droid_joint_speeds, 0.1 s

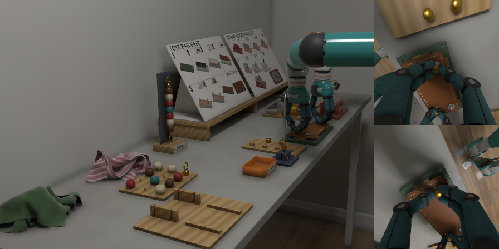R joints 72 64 -60 123 79 -89 -68, 388 -182 42, 0 1 -100, -79 61 1, 6, tips 0 -12 144, 12 11 145, -12 11 146. L joints 104 26 -86 84 -88 77 48, 458 -48 43, -1 -1 -100, 85 -53 0, 5, tips 0 11 143, 12 -11 145, -12 -10 145. Torso joints 454. Base. Camera 272 1489 484, 34 -90 -27, -94 -35 -3

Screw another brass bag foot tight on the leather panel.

[0.00, 0.03, -0.05, 0.03, -0.03, 0.06, 2.23, 1.00, 0.000, -0.009, 0.000, 0.000, 0.000, 0.000, 0.000, 0.000, 0.000, -0.03, -0.02, 0.02, -0.02, -0.01, 0.02, -2.23, 1.00, 0.000, 0.000, 0.000, 0.000, 0.000, 0.000, 0.000, 0.000, 0.000, 0.003, 0.000, 0.000, 0.00]
